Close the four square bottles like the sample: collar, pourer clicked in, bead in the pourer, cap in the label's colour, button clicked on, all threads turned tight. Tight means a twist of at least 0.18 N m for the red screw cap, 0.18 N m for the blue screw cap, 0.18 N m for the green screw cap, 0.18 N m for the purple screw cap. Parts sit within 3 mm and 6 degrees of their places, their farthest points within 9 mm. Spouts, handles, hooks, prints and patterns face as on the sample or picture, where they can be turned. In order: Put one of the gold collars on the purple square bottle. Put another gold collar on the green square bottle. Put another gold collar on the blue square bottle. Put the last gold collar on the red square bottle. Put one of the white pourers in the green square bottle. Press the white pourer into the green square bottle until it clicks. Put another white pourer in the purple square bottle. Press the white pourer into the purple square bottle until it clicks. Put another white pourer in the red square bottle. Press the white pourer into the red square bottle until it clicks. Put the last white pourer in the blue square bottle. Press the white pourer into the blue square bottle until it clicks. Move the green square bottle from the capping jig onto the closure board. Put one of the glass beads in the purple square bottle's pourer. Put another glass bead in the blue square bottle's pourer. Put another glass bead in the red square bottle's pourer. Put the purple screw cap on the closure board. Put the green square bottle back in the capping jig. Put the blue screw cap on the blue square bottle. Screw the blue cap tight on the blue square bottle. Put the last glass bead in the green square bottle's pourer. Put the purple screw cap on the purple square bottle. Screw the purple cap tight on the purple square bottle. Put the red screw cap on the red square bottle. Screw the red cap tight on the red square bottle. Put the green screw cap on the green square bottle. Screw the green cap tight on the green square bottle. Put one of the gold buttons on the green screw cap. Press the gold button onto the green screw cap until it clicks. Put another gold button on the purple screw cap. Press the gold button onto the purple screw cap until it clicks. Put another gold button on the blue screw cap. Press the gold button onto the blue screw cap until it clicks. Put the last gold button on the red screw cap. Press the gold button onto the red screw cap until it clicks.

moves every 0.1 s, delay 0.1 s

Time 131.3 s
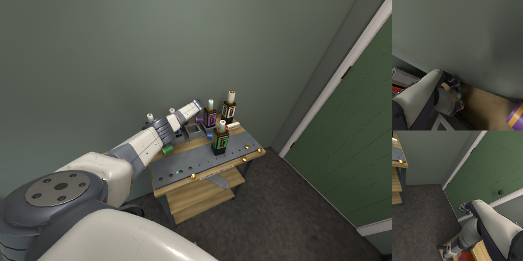C544 R645594250500600500553500585096t515488623i521606624m504606625r487607622l472604602e599490181 L475658423499600503596502472022t515472624i524434626m506434625r490460566l478461559e465590341 E532544

Li500506500m500505500
Lt500496500i500506500m500505500
Li500506500m500505500
Lt500496500i500507499m500505500
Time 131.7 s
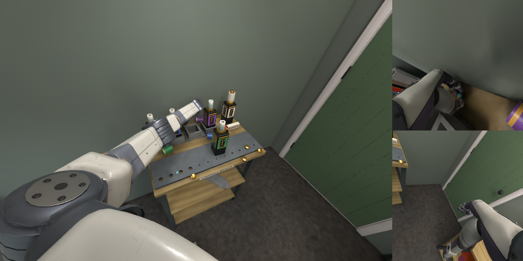C544 R645594250500600500553500585096t515488623i521606624m504606625r487607622l472604602e599490181 L475658423499600503596502472010t515467624i524443626m506441625r490460566l478461559e465590341 E532544

Lt500498500i500506499m500505500
Li499502499m500501499
Lt500497499i499501499m500501499r500500499l501500499
Lr500499498l501500498
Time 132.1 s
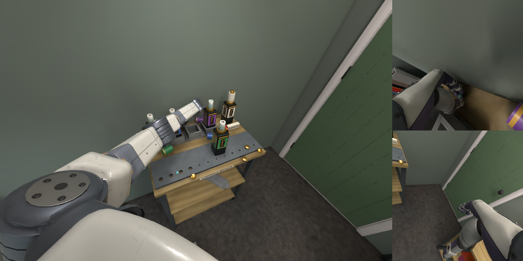C544 R645594250500600500553500585096t515488623i521606624m504606625r487607622l472604602e599490181 L475658423499600503596502472007t515467625i524446626m506444625r490460566l478461559e465590341 E532544

hold
Lr500500498
hold
hold
L500490500
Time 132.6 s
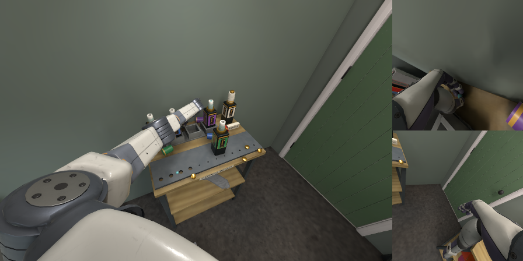C544 R645594250500600500553500585096t515488623i521606624m504606625r487607622l472604602e599490181 L475658423499600503596502472007t515467624i524446625m506444625r490460563l479461557e465590341 E532544

L500476500
L500458500
L500447499
L501444497500503500500
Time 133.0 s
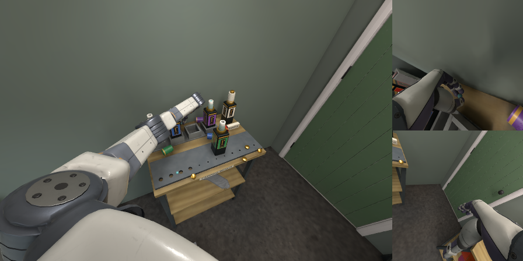C544 R645594250500600500553500585096t515488623i521606624m504606625r487607622l472604602e599490181 L475646423499600503596502472007t515467624i524446625m506444625r490460563l479461557e460589342 E532544

L502447494500507500500e473488505
L503452490499513500500e469490503
L502455487499518500500e466491501
L501454484499524500500
